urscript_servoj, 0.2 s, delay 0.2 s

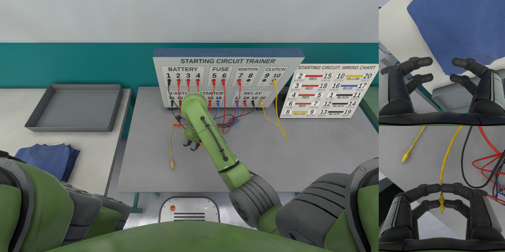R joints -30 -36 90 54 57 -146 122, 384 -27 956, -3 -6 -100, 84 -55 0, 0, tips 18 -8 130, 18 5 129, -18 10 131, -18 -10 131. L joints 72 1 77 29 133 136 -58, 248 643 977, 7 -3 -100, 44 90 0, 33, tips 18 25 131, 18 -24 131, -18 -24 131, -18 24 131. Torso joints 762. Base. Head 0 60. Camera 99 3 1592, 50 0 -87, 0 -100 0
servoj([-0.5308, -0.6244, 1.5784, 0.9422, 0.9913, -2.5511, 2.1219]) # right
rq_move(255) # right
set_thumb([0.018, -0.008, 0.130]) # right
set_index([0.018, 0.005, 0.129]) # right
set_middle([-0.018, 0.010, 0.131]) # right
set_ring([-0.018, -0.010, 0.131]) # right
servoj([1.2520, 0.0103, 1.3371, 0.5085, 2.3274, 2.3749, -1.0116]) # left
rq_move(189) # left
set_thumb([0.018, 0.025, 0.131]) # left
set_index([0.018, -0.024, 0.131]) # left
set_middle([-0.018, -0.024, 0.131]) # left
set_ring([-0.018, 0.024, 0.131]) # left
set_torso([0.762])
set_base([0.000, 0.000, 0.0000])
set_head([0.0009, 1.0472])

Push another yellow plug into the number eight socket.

servoj([-0.3498, -0.6243, 1.5002, 1.2627, 1.0197, -2.6692, 1.3782]) # right
set_thumb([0.018, 0.009, 0.117]) # right
set_index([0.018, -0.019, 0.110]) # right
set_middle([-0.018, -0.020, 0.108]) # right
set_ring([-0.018, 0.021, 0.107]) # right
servoj([1.2521, 0.0108, 1.3362, 0.5088, 2.3277, 2.3739, -1.0112]) # left
set_middle([-0.018, -0.025, 0.131]) # left
